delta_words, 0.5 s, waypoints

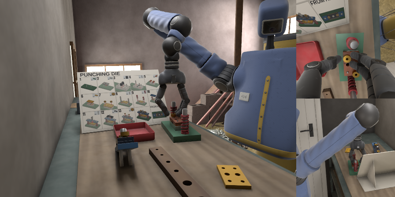R 96 186 834, 0 100 0, 100 0 3, 24, tips 0 -23 176, 15 23 178, -15 22 177. Camera 281, 0 15 99, 100 3 0

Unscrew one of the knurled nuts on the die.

R right 2 down 1 away 2 cw 56 close 8t500503500i500496500m500497500
